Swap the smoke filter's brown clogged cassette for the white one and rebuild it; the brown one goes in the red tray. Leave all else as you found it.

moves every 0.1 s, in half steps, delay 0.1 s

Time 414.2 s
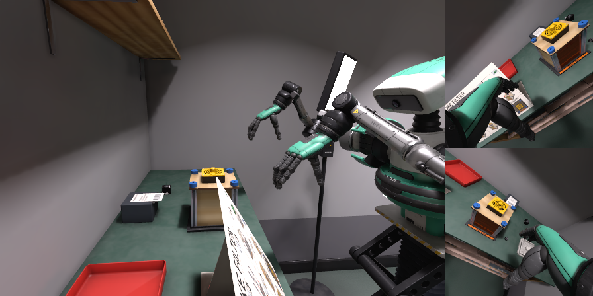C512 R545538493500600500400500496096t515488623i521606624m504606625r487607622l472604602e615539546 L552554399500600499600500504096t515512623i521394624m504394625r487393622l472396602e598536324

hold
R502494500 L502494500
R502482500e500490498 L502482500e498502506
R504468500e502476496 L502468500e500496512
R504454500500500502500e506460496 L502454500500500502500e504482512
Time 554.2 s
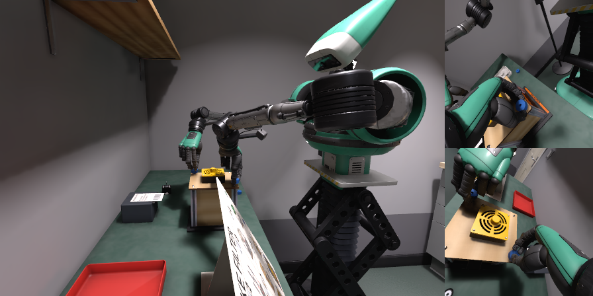C512 R472563473499600501492501400005t519537624i524558626m506556624r490540566l479539560e533526546 L512567442499600500482500402020t514471624i524436626m506437626r490457556l478458551e552502353

R498514500498386496500t494497501
R498502498498420498500m500504502
R498488498498468498500t492495502m500504502e485478467
R496486500500530500500t493496501
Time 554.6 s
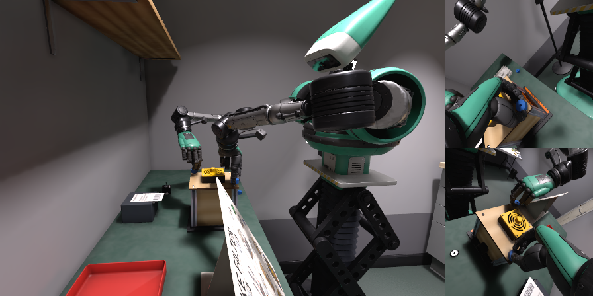C512 R471563472500600500555500416007t516536624i524559626m506559625r490540566l479539560e526523531 L511567441500600500482500402020t515472624i523436626m506437625r490457556l478458551e552502353

R500490504502580502500t499499500m500499500
R504498504502608502500t503501499
R504498502500616502500e550510597
R502498500500614502500
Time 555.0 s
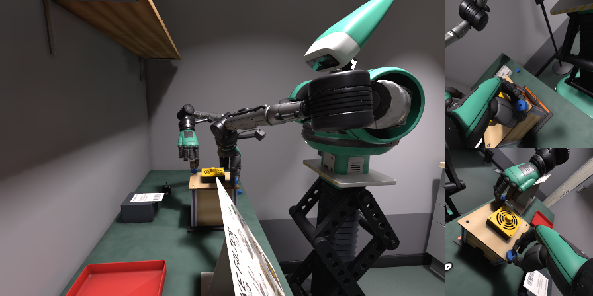C512 R471562473500600501501501400009t514535624i524559626m506559626r490540566l479539560e534525549 L511567442500600500482500402020t515472624i523436626m506437625r490457556l478458551e552502353

R500498498500608502500
R500498496500606504500e526516528
R500498498500608504500
R500496500502612504500
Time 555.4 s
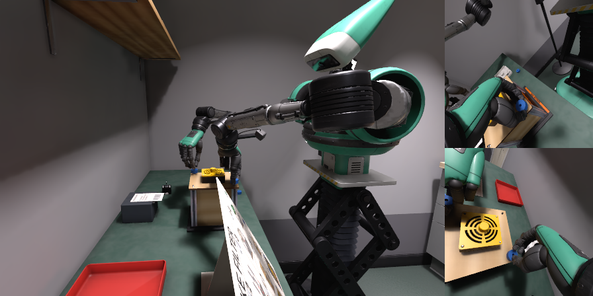C512 R471562472501600500430501428008t515535624i524559626m506559626r490540566l479539560e539527556 L511567441500600500482500402020t515472624i523436626m506437625r490457556l478458551e552502353

R498496500502614504500
R498496498502616504500
R500498498502616502500
R500504498502592502500
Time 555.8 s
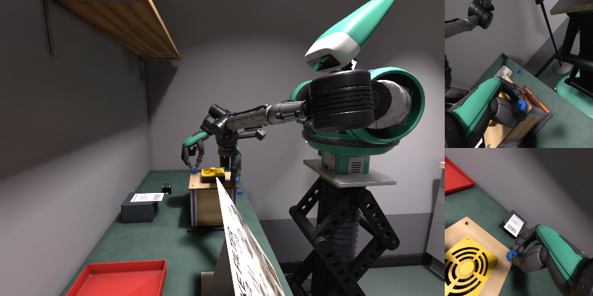C512 R471562473500600499400500502008t515535624i524559626m506559626r490540566l479539560e534530546 L511567442500600500482500402020t515472624i523436626m506437625r490457556l478458551e552502353

R500520500504548500500
R502526502504490498500
R502518502502432498500
R502516504500396498500m500501500
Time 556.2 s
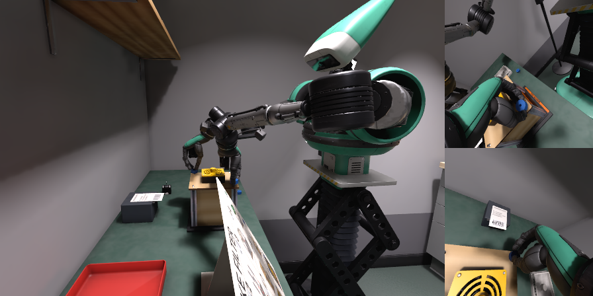C512 R471564472499600500402500521007t515535624i524559626m506557625r490540566l479539560e534531545 L511567441500600500482500402020t515472624i523436626m506437625r490457556l478458551e552502353

R500516504500384496500
R499516506500386496500t498499501m500502501
R497516506498390498500t497498501m501503501
R496516506498392498500 L496500500
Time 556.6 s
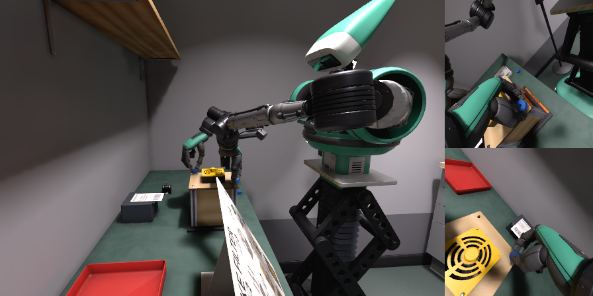C512 R472563472500600501417501444005t518537624i524559626m506557624r490540566l479539560e539529555 L512567442500600500482500402020t515472624i523436626m506437625r490457556l478458551e552502353

R496518506498392498500t495497501m501503502
R496516506496392498500t494497501m500503502 Lt500489497m501504498
R494516503496388498500t493496501m500504502
R494516503496384498500t492496501
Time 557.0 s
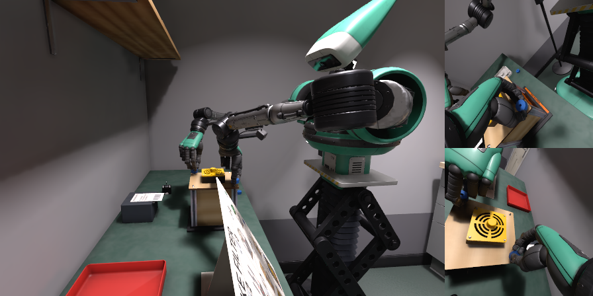C512 R472563472500600501478501402005t519537624i524559626m506557624r490540566l479539560e535528549 L512567442499600500482500402020t514472624i523436625m506437625r490457556l478458551e552502353

R492516501496382498500t491495501
R494512501496394498500m500504503
R494498499498434500500t490494502m500504503
R496486498500484500500t491494501
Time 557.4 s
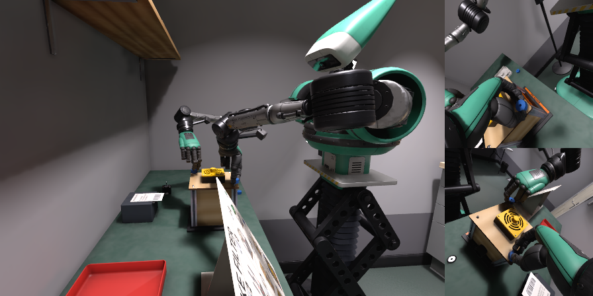C512 R472563473500600500551500414006t516537624i524559626m506558625r490540566l479539560e526524531 L512567442500600500482500402020t513471624i523436625m507437625r490457556l478458551e552502353

R498488500500544500500t496496500m500503501 Lt502490498
R500492502500590502500t504501499m500499499e537520589
R504498504502612502500t506503499m500497498e549518603
R504498502500614502500
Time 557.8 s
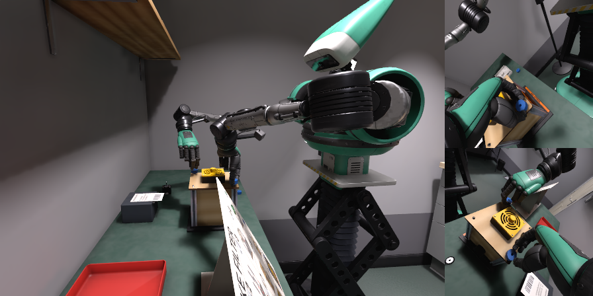C512 R471562473501600501504501400011t512533625i524559626m506560626r490540566l479539560e532527545 L511567442500600500482500402020t514472624i523436625m507437625r490457556l478458551e552502353

R502498498500612504500
R500498496500604504500t501501500
R500498496498566504500
R500498498498526502500 Lt503489497m499504499
